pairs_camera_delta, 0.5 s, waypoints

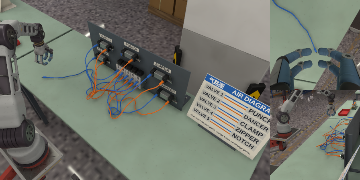R -603 -190 1417, -5 65 76, -36 70 -62, 14, tips 18 -15 131, 18 15 131, -18 15 130, -18 -15 130. Base. Camera 1089, -2 -67 -74

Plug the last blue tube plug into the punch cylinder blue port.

position x=-51 y=+27 z=+59 rotation rx=+0.3 ry=-8.9 rz=-9.4 grip=-1 thumb thumb_x=+0 thumb_y=+0 thumb_z=-1 index index_x=+0 index_y=+0 index_z=+0 middle middle_x=+0 middle_y=+0 middle_z=+0 ring ring_x=+0 ring_y=+0 ring_z=+0
